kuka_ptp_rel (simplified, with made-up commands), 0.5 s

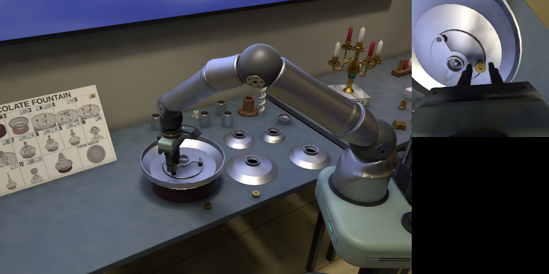R joints -8 52 -37 91 38 51 156, 587 -168 118, -1 0 -100, 33 94 0, 38. Torso joints 504. Base. Camera 476 828 874, 0 -84 -54, -100 -1 1

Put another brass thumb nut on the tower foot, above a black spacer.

PTP_REL {A1 -0.47, A2 -3.05, A3 -0.42, A4 1.20, A5 -2.22, A6 1.19, A7 -3.14}
GRIP(47.5)
